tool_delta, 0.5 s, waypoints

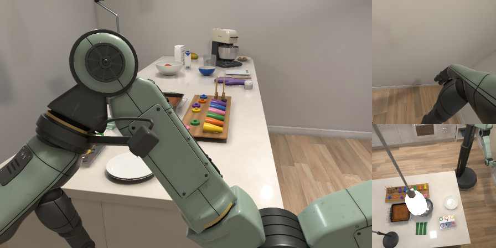R -176 295 241, 0 100 0, -77 0 -64, 115, tips 19 -13 148, 27 125 149, 5 126 150, -16 126 145. Base. Camera 588, 0 38 92, 100 0 0

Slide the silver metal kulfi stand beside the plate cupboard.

R499500500t500500500 B631483349
